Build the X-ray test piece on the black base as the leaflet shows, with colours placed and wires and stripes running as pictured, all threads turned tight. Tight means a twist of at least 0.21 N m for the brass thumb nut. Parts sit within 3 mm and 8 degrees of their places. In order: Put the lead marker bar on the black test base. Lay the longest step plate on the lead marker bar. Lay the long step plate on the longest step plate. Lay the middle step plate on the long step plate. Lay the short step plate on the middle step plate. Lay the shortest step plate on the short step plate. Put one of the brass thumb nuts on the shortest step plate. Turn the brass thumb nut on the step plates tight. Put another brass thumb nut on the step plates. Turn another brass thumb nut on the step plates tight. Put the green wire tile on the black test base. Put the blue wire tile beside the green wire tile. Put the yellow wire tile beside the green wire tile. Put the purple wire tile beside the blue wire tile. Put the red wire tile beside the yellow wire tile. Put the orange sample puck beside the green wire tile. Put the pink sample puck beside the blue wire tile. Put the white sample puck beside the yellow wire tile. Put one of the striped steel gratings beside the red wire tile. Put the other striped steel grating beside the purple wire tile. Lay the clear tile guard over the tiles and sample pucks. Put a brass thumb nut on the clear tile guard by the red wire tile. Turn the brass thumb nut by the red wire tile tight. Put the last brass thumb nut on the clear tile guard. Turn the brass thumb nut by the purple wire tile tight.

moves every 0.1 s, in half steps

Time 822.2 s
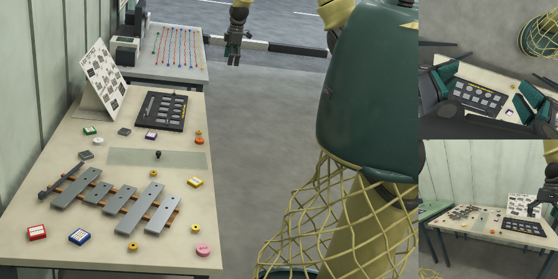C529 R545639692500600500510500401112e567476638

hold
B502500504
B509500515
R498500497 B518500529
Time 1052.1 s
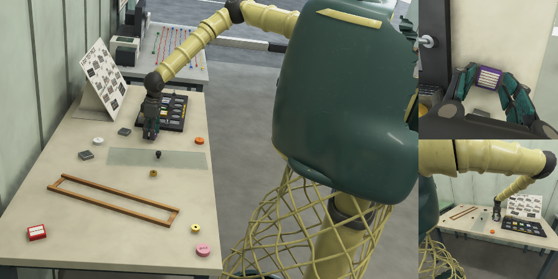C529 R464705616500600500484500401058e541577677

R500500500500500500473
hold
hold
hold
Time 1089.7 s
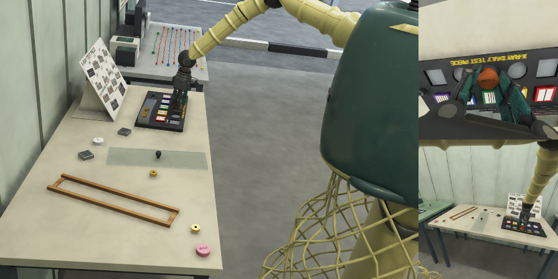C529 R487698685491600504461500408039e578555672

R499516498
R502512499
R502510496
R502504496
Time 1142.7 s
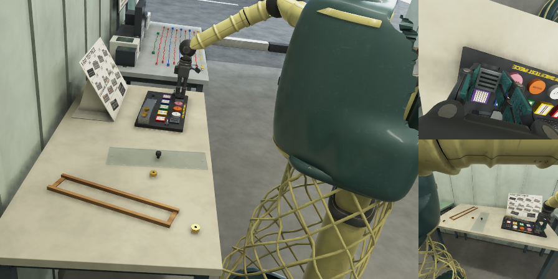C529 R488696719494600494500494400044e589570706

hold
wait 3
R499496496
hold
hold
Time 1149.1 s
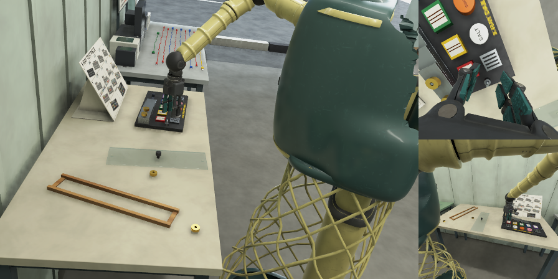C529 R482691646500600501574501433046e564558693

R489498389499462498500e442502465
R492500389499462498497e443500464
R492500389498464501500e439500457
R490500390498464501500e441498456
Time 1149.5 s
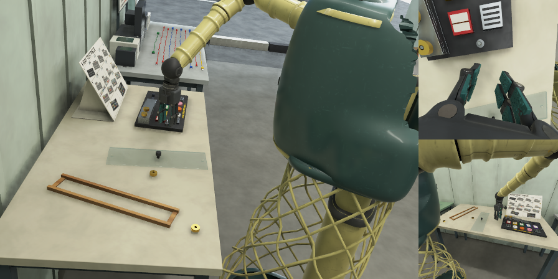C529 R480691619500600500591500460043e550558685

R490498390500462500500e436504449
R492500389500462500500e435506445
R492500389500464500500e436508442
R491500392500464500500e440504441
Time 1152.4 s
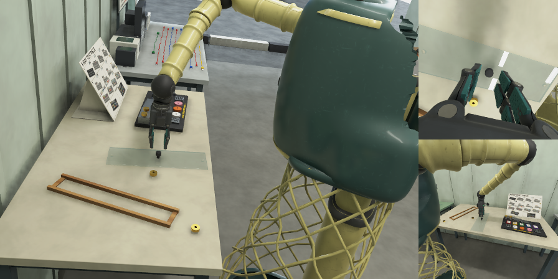C529 R477693574500600501599500512040e523561657

R504544499e494532499
R500546500
R500540500
R502528499
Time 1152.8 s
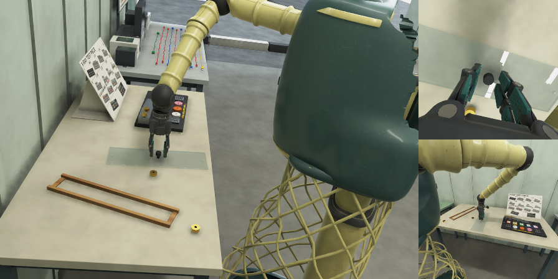C529 R477702575500600501599500512040e521567656

R502512499
hold
R500500500
R500500500500498500469
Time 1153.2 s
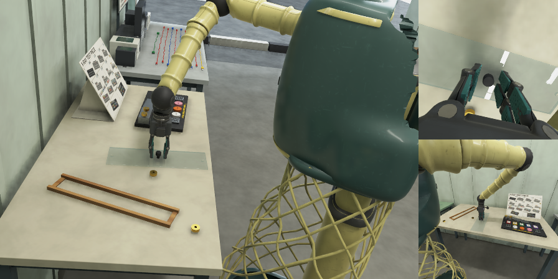C529 R477703574500600501599500511040e521568656

hold
hold
hold
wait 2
R500488500
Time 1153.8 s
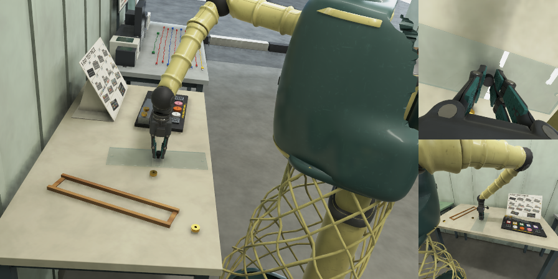C529 R477703574500600501599500512019e521568656

R500472500e508486512
R498448504498504501500
R501430512498506501500
R502426530499514498500e531448532
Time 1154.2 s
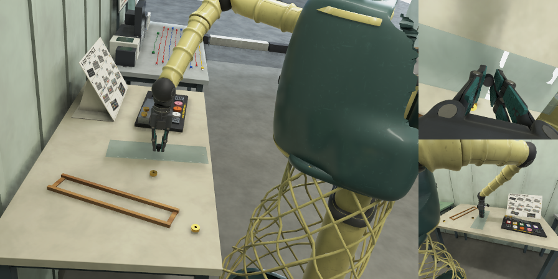C529 R477696575499600500599501510019e524561659

R502436552501522497500e542458544
R500456575500532500500e551470553
R500474592500540500500e557478558
R502490603500544500500e556494556
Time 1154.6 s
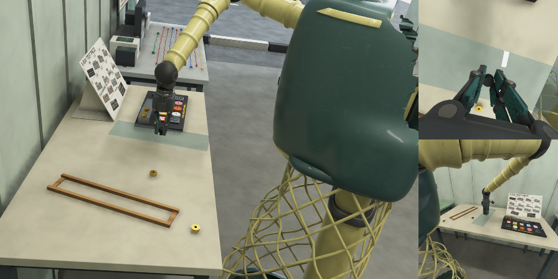C529 R478684591500600500599500487019e534554670

R502496605502546499500e557496555
R502498605502546499500e557496551
R502500605500546500500e556500546
R502498605500546500500e558498545
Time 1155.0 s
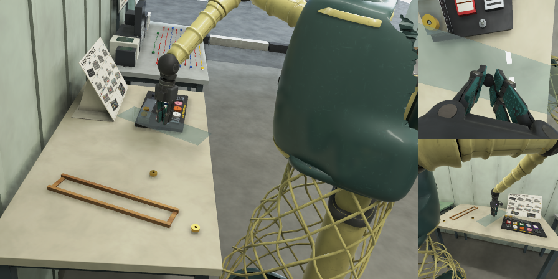C529 R478683614500600500588500453019e547554681

R504498604500546500500e554502540
R502498605503546501500e556500539
R501498604503546501500
R501498604500546500500
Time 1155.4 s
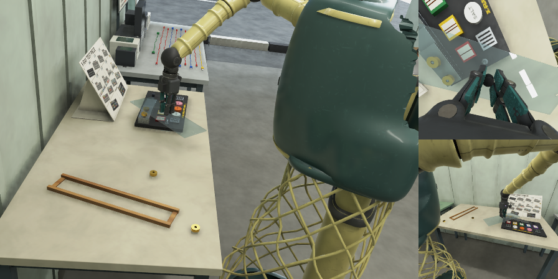C529 R478684637500600500567500425019e559554690

R502496605500544500500e549502529
R502496605503544501500e545508527
R502498605503546501500e540508523
R502498603502546499500e538506520
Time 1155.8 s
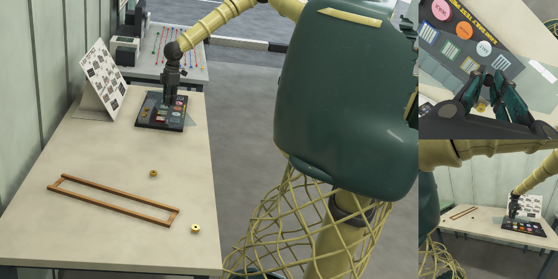C529 R478684660500600500537500407019e569555696

R502498598500544500500
R501498589501538502500
R502500577503534501500
R501508555502524499500e509512506
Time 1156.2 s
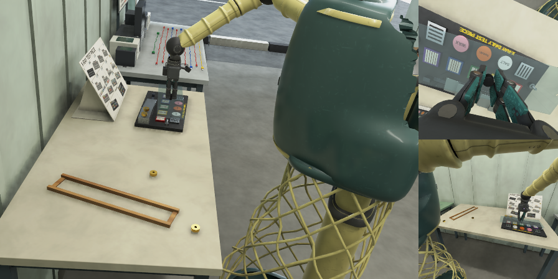C529 R478684678500600500511500401019e575557699

R499514534502514499500e506518505
R501516516501508502500e499516503
R501514504
hold
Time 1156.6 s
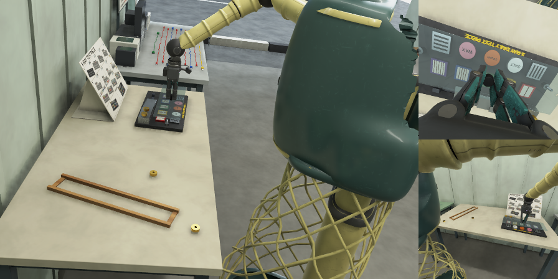C529 R478688685500600500500500400019e575560700

hold
hold
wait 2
R501496497
hold
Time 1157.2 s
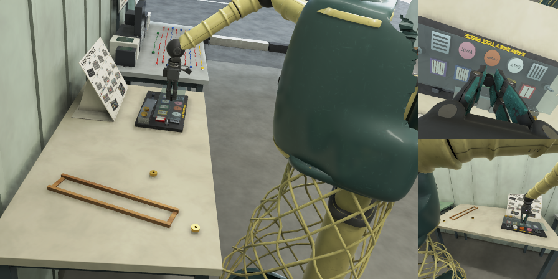C529 R478688685500600500500500400019e575560700

hold
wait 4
R501500497
R501504497
R502508499
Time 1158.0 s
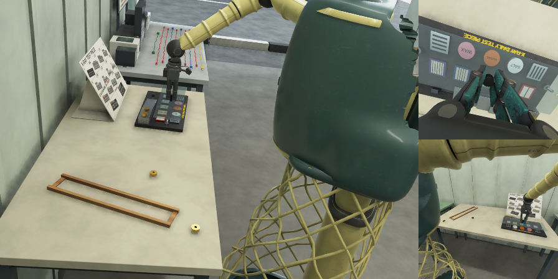C529 R479688685500600500500500400019e575560700

R502508499
R501508497
R499508498
R500508500
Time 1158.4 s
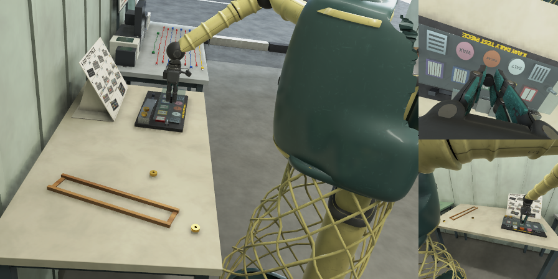C529 R479691685500600500500500400019e574561699

R502510499
R502510499
R501508497
R501508497
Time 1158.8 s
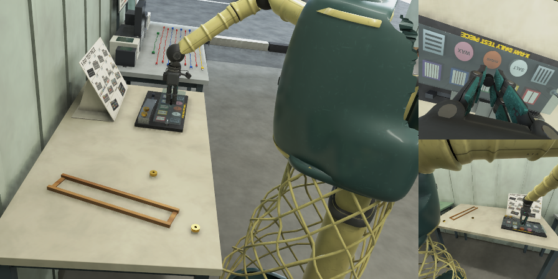C529 R479693685500600500500500400019e573563699

R501508497
R499508498
hold
hold
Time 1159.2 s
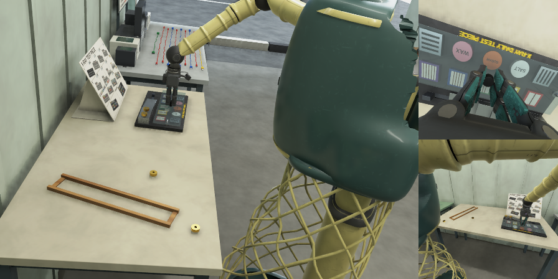C529 R479695685500600500500500400019e572563699

R502500499500500500513
hold
hold
hold
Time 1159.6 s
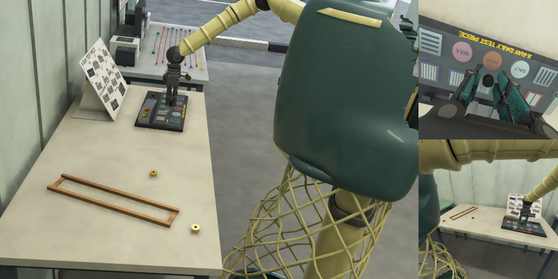C529 R479696685500600500500500400032e573563699

hold
hold
R499486498
R498472494e509488503
R498460479500494500500e508480502
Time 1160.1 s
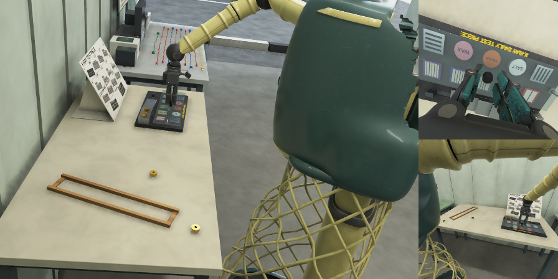C529 R479692684500600500501500400032e573562699

R500458461499488498500e504478499
R499464435500480500500e494478495
R497476415500472500503e479478488
R498488397500468500500e469484483
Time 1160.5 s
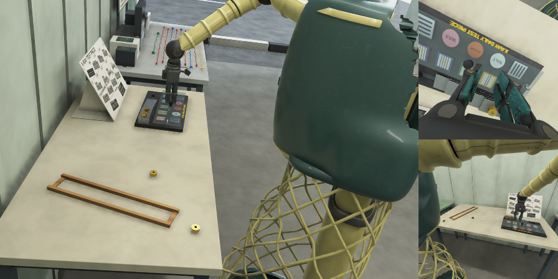C529 R479686672500600500515500401035e572557698

R496494389500466500500e462492480
R498498387500464500500e457492476
R498500387499464498500e452492472
R496500389499464498500e446494467
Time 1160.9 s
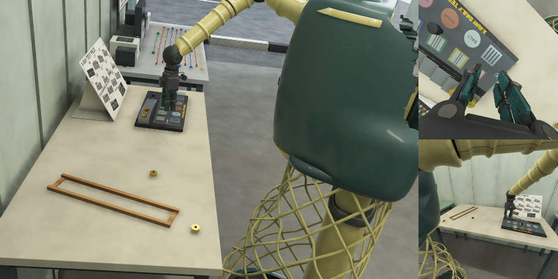C529 R478685645500600500543500410035e563555693

R496500389500464500503e449496467
R497500386500464500500e446498464
R498498387499464498500e444498461
R498498387497464499500e445498458
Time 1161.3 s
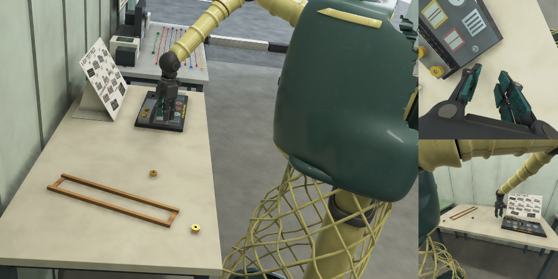C529 R478685621500600501566500425038e551554684

R498500387498464501500e441500453
R498500387500464500500e438506448
R495498387500464500500e437506444
R498502387498464501503e440506441
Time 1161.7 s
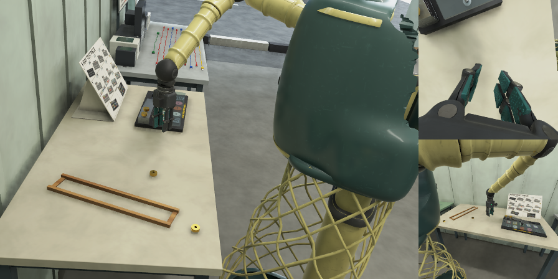C529 R477685596500600501584500446038e537554673

R498500387498464501500e442506440
R496498389500464500500e441508436
R496498389500464500500e443506430
R498500387499464498500e446508428
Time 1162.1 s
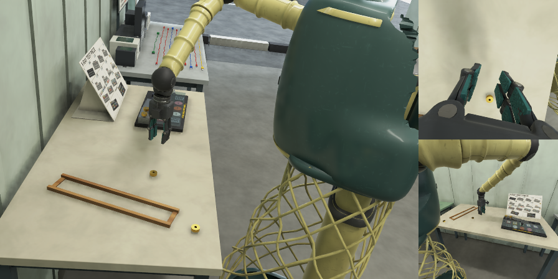C529 R477685575500600501594500467041e524556658

R496500389497466499500e448510424
R498504395498468501500e452512426
R499510403500470500503e458518435
R498520426500476500500e466522443
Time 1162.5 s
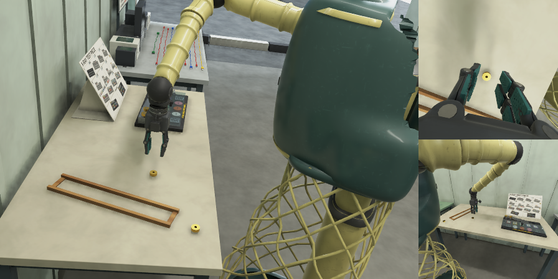C529 R476687550500600501600500494044e514558642

R498528451498482501500e476524458
R501528473e488524482
R500520490
R500512500500500500500
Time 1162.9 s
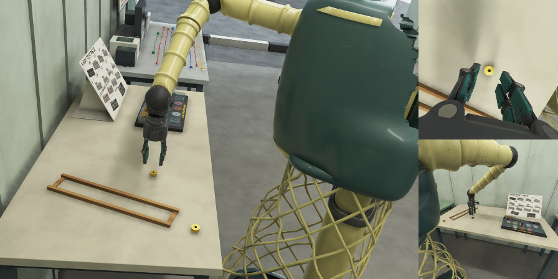C529 R476692545500600500600500499044e510563636

hold
hold
hold
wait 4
R501500502
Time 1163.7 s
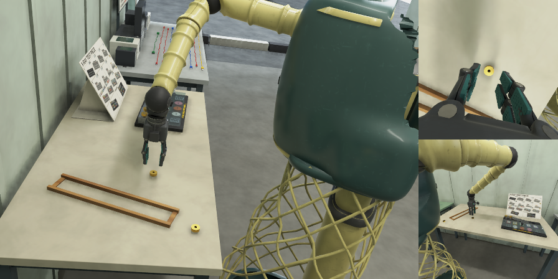C529 R476692545500600500600500500044e510563636

hold
hold
hold
R502518499
R503538501
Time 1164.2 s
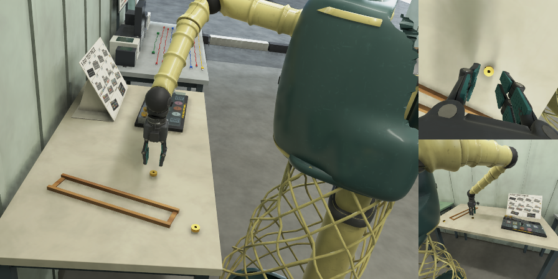C529 R476694545500600500600500499044e510564636

R503552501e494538492
R500552500e494542492
R502544499e495534493
R500528500e495522496
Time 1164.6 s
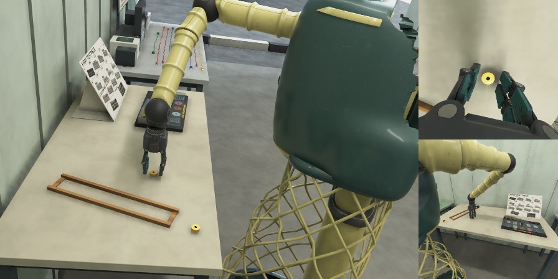C529 R477704545501600500600499499044e509572634

R502516499
R498502501
hold
R500500500500500500468
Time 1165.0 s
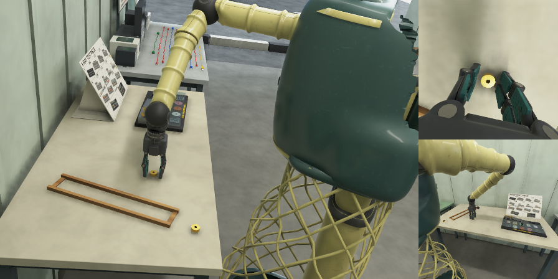C529 R477706545500600500600500499044e509573634

hold
hold
hold
hold
hold
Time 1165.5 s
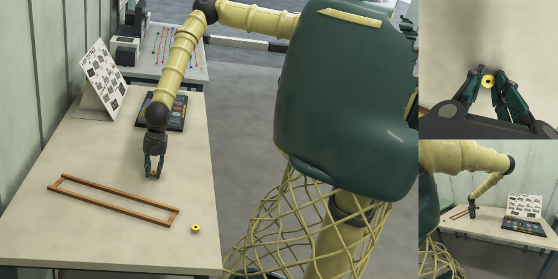C529 R477706545500600500600500500025e509574634

R500488500
R500474500
R499450503500498500500
R501434509500494500500e512452521
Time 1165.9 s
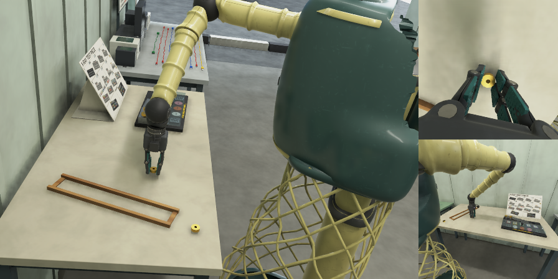C529 R477702545500600500600500500025e509569635

R503426525500488500500e520446532
R502434542500480500500e527450542
R502452567500468500500e536460556
R503472585499460498500e541472564
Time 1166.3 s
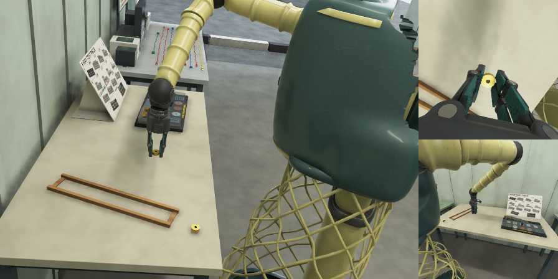C529 R477688552499600500599501512025e515558644

R502490598501454497500e545482569
R501496601502452499500e546486568
R504500601500452500500e550494570
R502500603500450500500e552492566
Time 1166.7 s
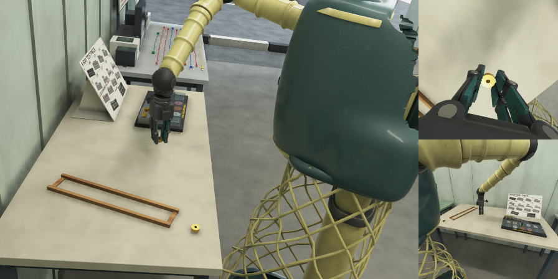C529 R477685576500600500587500549025e525555659

R501500604500450500500e553490560
R504500604502452499500e555490559
R502498603502452499500e557492558
R502500603502450499500e553496553
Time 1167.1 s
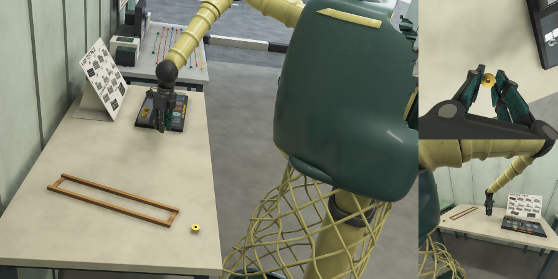C529 R478685599500600500564500577025e537553673

R502500603500450500500e558496553
R502498603501450502500e558498550
R504500601501452502500e554504543
R502500598502454499500e552502540
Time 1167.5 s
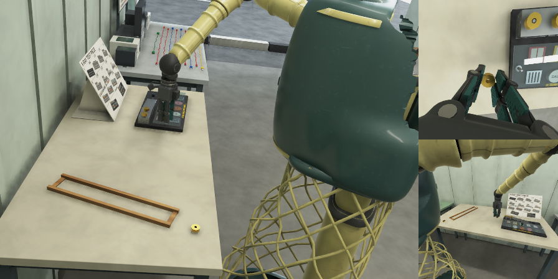C529 R478686619500600500535500594025e550553683

R501502587502458499500
R501504572500464500500
R500510553500474500500
R503516532502482499500
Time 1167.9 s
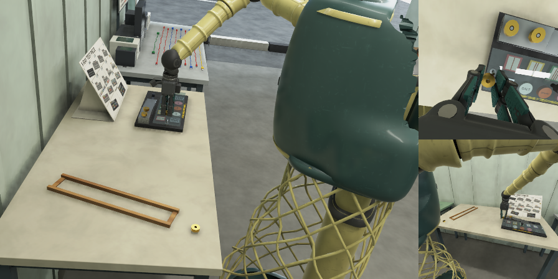C529 R478687638500600500505500600025e558555689

R501518516
R499514506e503514505
R500508500e502510503
hold
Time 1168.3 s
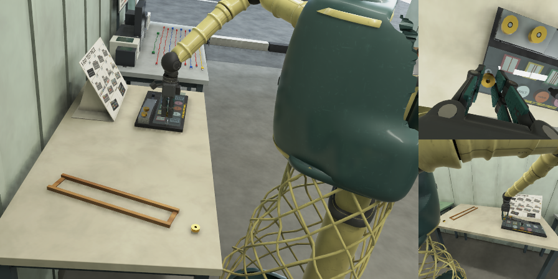C529 R478690640501600501501499600025e558557690

hold
R499498498500498500500
hold
hold
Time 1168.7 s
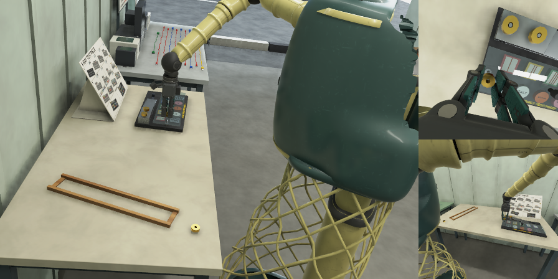C529 R478690640500600501500499600025e558557690

R502500499
hold
hold
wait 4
R499502498
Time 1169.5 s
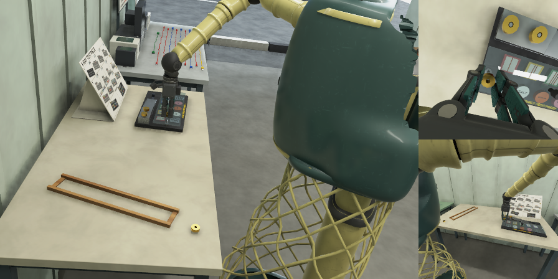C529 R479690640500600501500499600025e558557690

R500506500
R500510500
R500510500
R500510500
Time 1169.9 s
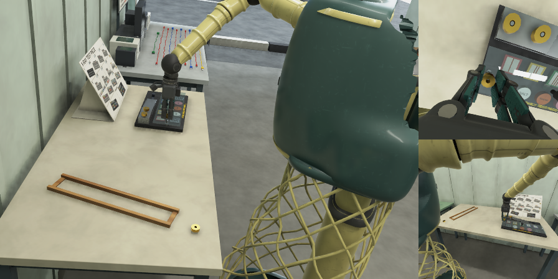C529 R479692640501600501500499600025e557558689

R498510501
R500510500
R500510500
R500510500
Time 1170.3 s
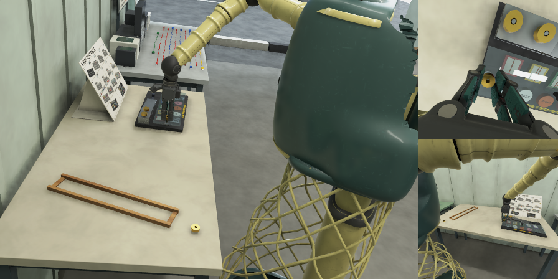C529 R478694640500600501500499600025e556559689

R499510498
R502512499
R502512499
hold
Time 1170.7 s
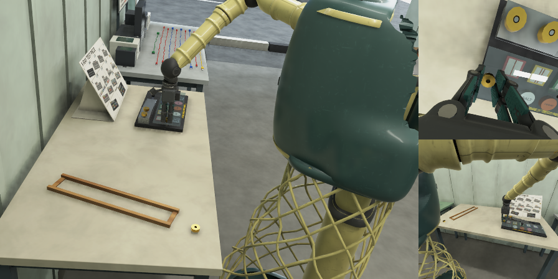C529 R478697640500600501500499600025e555560689

R500498500
hold
hold
hold
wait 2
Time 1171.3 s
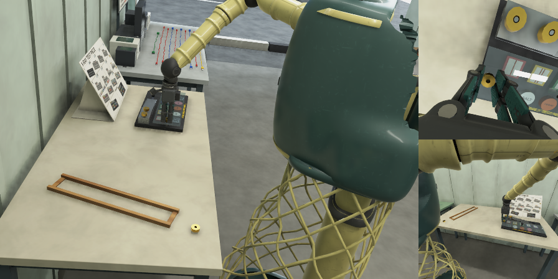C529 R478697640500600501500499600025e555560689

R500500500500506500500
R500500500500518500500
R500500500501530502500
R500500500501544502500
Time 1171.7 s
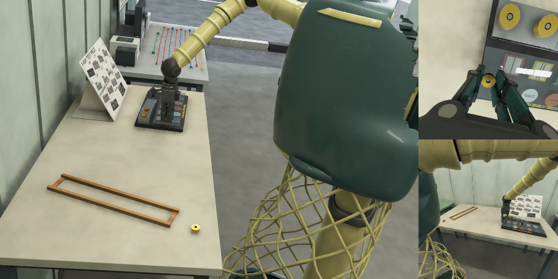C529 R478697640500600501513499599025e555560688

R500500500500556500500
R500500500500564500500
R500500500500568500500
R500500500500570500500
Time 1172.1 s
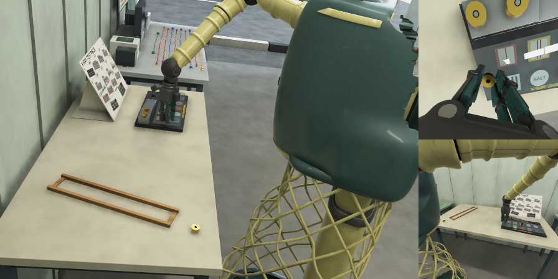C529 R478697640500600500550500587025e554558687

R500500500501572502500
R499500498501572502500
R499500498500570500500
R499500498500570500500
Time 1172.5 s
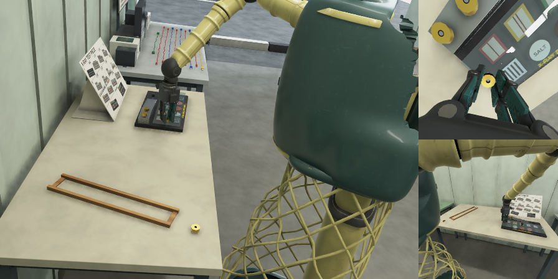C529 R478697640500600500590500543025e552555685

R499500498501572502500
R499500498501572502500
R499500498500570500500
R499500498500570500500
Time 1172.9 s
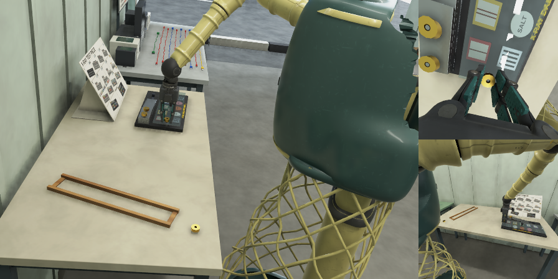C529 R479697640500600501600500491025e550552683

R499500498501570502500
R499500498501570502500
R497500499500572500500
R497500499501572502500
